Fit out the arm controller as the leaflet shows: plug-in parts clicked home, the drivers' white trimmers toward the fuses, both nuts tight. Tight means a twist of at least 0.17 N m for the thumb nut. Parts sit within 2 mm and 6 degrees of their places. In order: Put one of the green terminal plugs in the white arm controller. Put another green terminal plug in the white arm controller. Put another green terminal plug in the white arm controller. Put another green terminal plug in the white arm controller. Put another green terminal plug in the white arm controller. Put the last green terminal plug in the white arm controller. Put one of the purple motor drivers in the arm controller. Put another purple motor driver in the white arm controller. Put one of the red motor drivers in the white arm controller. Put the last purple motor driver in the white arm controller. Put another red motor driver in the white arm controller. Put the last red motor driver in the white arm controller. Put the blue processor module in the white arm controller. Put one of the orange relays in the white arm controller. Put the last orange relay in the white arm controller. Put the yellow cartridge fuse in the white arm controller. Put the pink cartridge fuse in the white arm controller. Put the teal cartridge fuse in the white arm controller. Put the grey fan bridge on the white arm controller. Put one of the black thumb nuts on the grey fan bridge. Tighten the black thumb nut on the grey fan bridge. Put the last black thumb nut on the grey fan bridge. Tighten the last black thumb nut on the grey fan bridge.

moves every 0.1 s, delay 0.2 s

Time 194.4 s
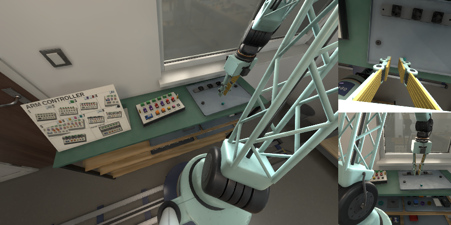C556 R595638383497600500593503536026e575455325

R506527500
R501517499
R500510499
R500504499
hold
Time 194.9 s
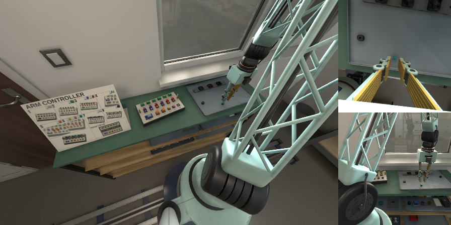C556 R602652383499600500594501535026e581462335

R500500500
hold
hold
R500507500
R499516501
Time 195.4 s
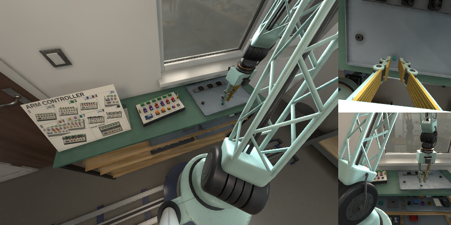C556 R602652383500600500594500535026e581462336

R499519501
R499515499
R500510500
R500507500500500500474
R500504500
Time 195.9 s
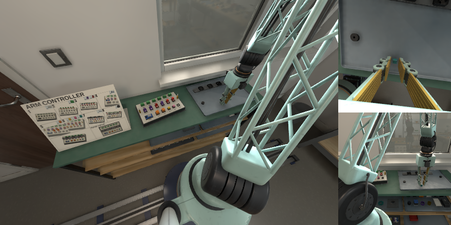C556 R602660383500600500594500535026e583466342

hold
hold
hold
hold
R500487500
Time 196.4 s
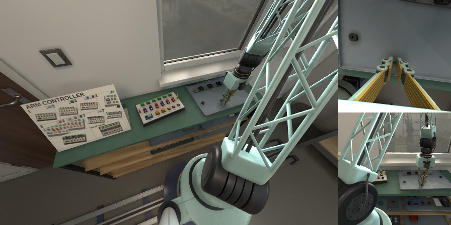C556 R602661383500600500594500535013e584467343

R499472500
R494457499
R486451499
R470454497499499500500
R456464495499498501500
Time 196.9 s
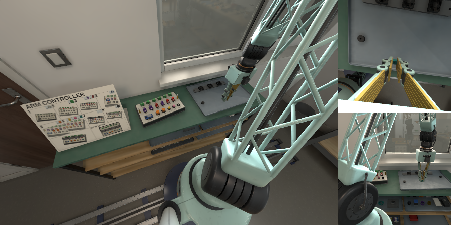C556 R599644383501600501594499535013e576457329

R446477495499497501500
R441488494
R438496494499498503500
R437499493499497503500
R437501494
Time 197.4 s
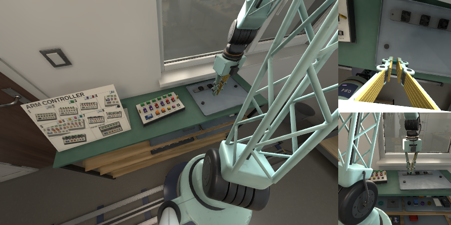C556 R570633380503600500592497538013e556449317

R438501493500498504500
R439502493499497504500
R438503493499497504500
R438508494499498504500
R442514493499498504500
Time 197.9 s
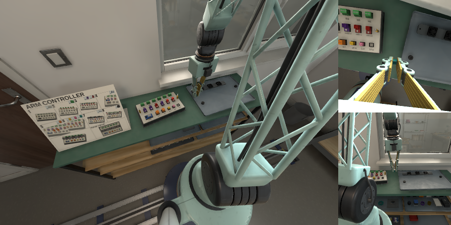C556 R537633377504600500590496543013e540448315

R456524495500498504500
R471531497
R486529499
R495523499
R500514499500500502500
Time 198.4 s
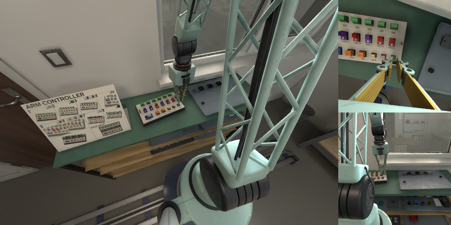C556 R516646375502600500589498545013e527454327

R500507500
hold
R500501500
hold
hold
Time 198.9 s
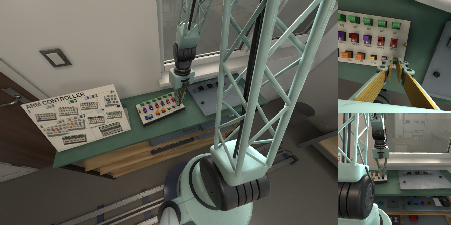C556 R516650375500600500589500545013e527456331

R500502500499500500500
R500504500
R500507500499500500500
R500508500
R500506500
hold
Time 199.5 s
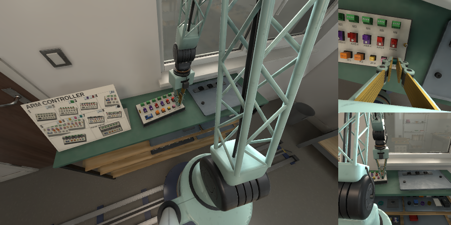C556 R516652375500600499589501545013e527457333

hold
R500506500
R500508500
R500509500
R500510500
R500508500
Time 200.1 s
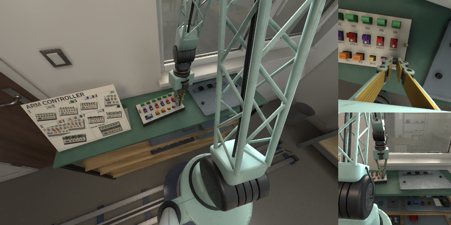C556 R516653375500600499589500545013e526458335

hold
hold
R500503500
R500499500
R500498500
hold
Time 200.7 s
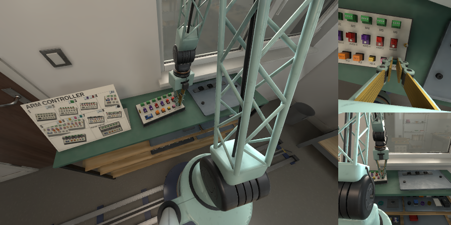C556 R516653375500600499589500545013e526458334

hold
R500500500
hold
hold
hold
R500500500500500500510
R500500500500500500508
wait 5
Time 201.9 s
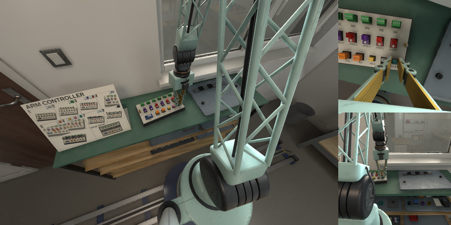C556 R516653375500600499589500545021e526458335

hold
R500486500
R502472501500500500533
R512461509
R524461520500501500500
R536470528499502500500
R544483536500502500500
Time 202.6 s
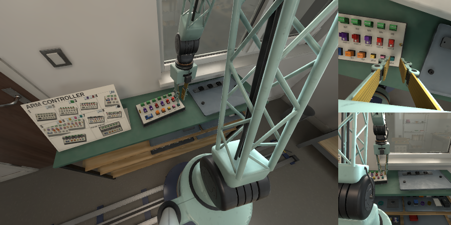C556 R521638379500600499590500545047e533451322

R548493540500502499500
R549497539500502498500
R549500540501502498500
R549502540501502498500
R549501538501502497500
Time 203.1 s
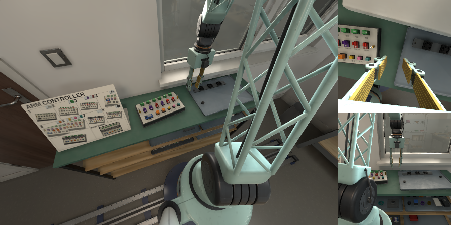C556 R546633399498600498591503541054e547454329

R549501540502503497500
R550502540
R549505539502502498500
R547512539501502497500
R545520536502502497500
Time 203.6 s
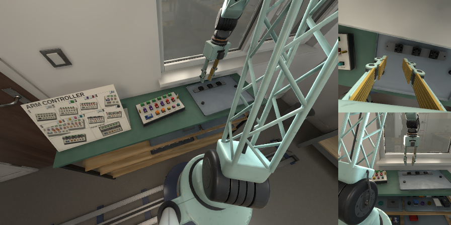C556 R572633420498600498593503537054e561462342

R533530527502502498500
R521535516
R509531508
R504523502
R501513500
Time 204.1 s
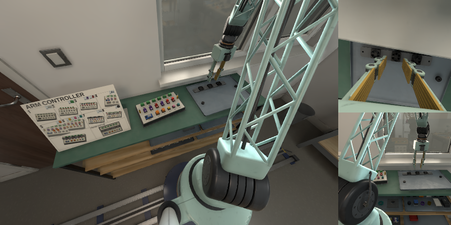C556 R587648432498600498594502535054e570475358

R500508500
hold
R500501500501500499500
hold
hold
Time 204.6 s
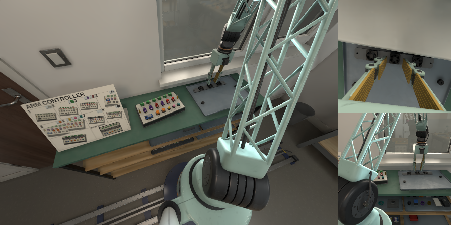C556 R588652432500600500594500535054e570476360

R500510500
R500518500
R500520501
R500514500
R500509500
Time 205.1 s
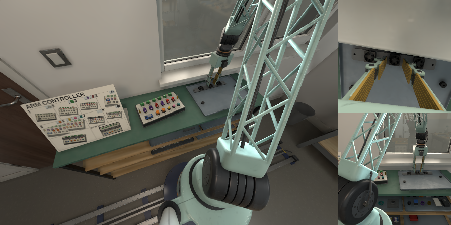C556 R587658432500600500594500535054e571479363

R500506500500500500475
hold
hold
hold
hold
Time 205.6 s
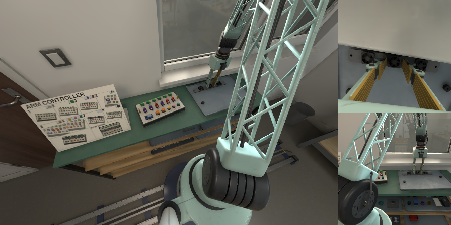C556 R587661432500600500594500535041e571481365

hold
hold
hold
R500486500
R500470499
R496453495
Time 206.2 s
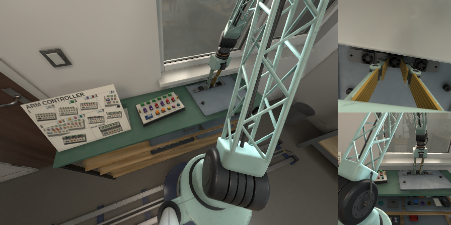C556 R587659432500600500594500535039e571480363

R490446490
R479448479499499500500
R468457469
R460473462499499500500
R456484457498498501500
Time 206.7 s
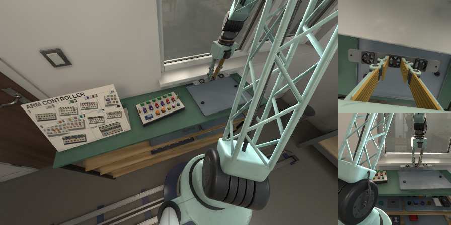C556 R579633424501600502593499536039e563463343

R452494457
R450498457497498502500
R448500459
R447500461498498502500
R445500464498498502500
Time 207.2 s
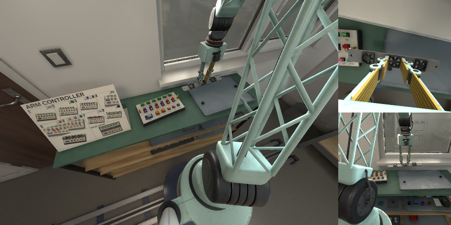C556 R553629401502600502592497538039e549452326

R443500467498498502500
R441500471498498503500
R440501474498498503500
R439501479
R437501481498498503500
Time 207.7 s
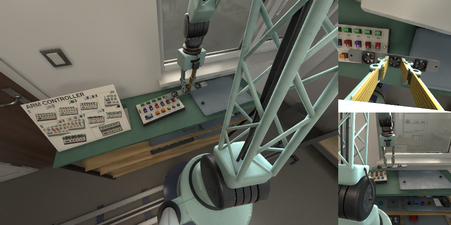C556 R522629384503600502591496542039e533448315

R436501483
R437504485498498504500
R444509488498498504500
R455515492
R473519495
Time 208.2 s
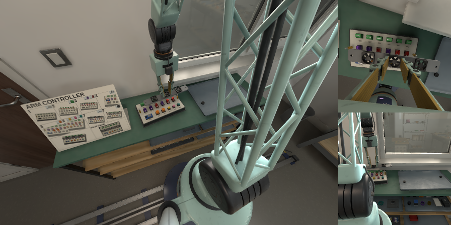C556 R490630376503600501590497544039e517450314

R489520498
R498515500
R499508500
hold
hold
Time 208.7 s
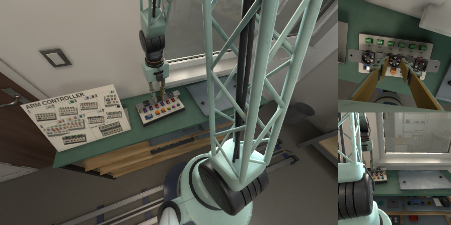C556 R482639374500600500590500545039e511454320

R500500500500499500500
hold
hold
hold
R500502500
R500505500
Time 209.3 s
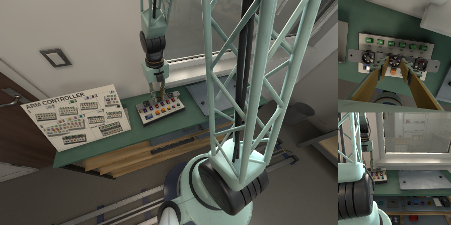C556 R482639374500600500589500545039e511454320

R500506500
R500505500
R500504500
R500505500
R500505500
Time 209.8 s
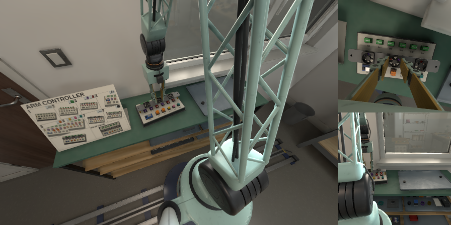C556 R482642374500600500589500545039e510455322

R500506500
R500506500
R500505500
R500502500
hold
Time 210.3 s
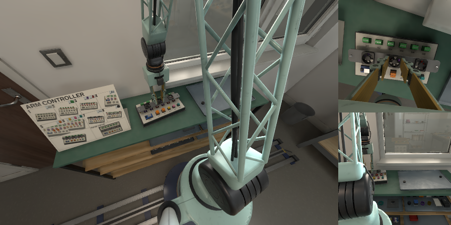C556 R482645374500600500589500545039e509456325

hold
R500500500
hold
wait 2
R500500500500500500510
R500500500500500500509
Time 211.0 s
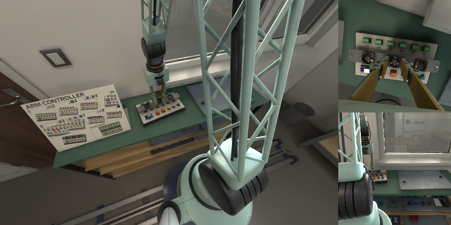C556 R482645374500600500589500545039e509456325

hold
hold
hold
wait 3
R501488500
R505476501500498500490
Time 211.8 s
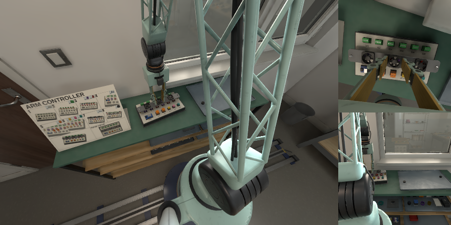C556 R482645374500600500589500545048e509456325

R524472503500491500500
R544478507500483500500
R557486507500479500500
R562494508500478499500
R562499509500477497500
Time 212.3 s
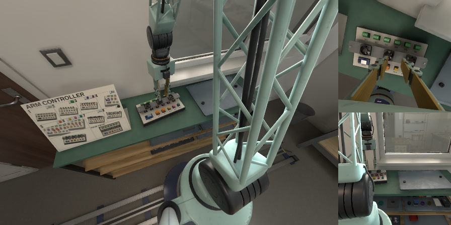C556 R495633376498600500580501560038e523450316

R563500507500477497500
R562500507501477497500
R563501508501477497500
R563503508501477496500
R562506509501478496500
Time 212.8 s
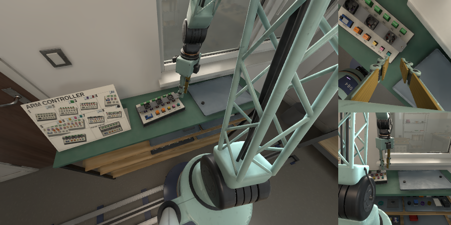C556 R529632381497600500546502589038e541449318

R560514508501479496500
R554523507500480496500
R539533505500485496500
R523538502500492496500
R510533500501497496500
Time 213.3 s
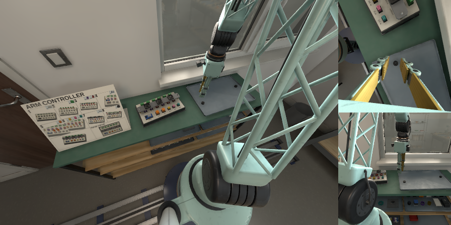C556 R560640385497600500508501600038e556454329

R503524499501499497500
R500514499
R500508500
hold
hold
